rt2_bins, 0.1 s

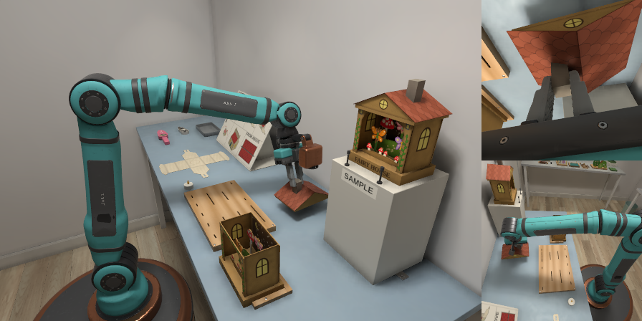R 648 -259 93, -1 -34 -94, 100 -2 -1, 21. Camera 65 -889 587, 46 78 -44, 85 -52 -3

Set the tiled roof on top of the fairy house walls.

0 123 125 138 128 128 133 219
